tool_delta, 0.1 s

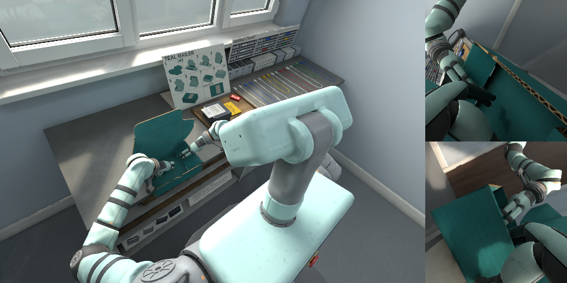R -7 783 589, -46 89 7, -68 -30 -67, 44, tips 13 14 104, 18 72 105, 4 69 105. L -105 784 482, -17 96 22, -79 0 -61, 81, tips 12 10 103, 17 -89 104, 4 -89 105. Base. Camera 1537, 11 75 66, 99 -14 0

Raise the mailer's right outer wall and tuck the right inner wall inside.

R501498501506488496488t500509499i500493500m500496500 L500500500t501500501i500500500m500500500
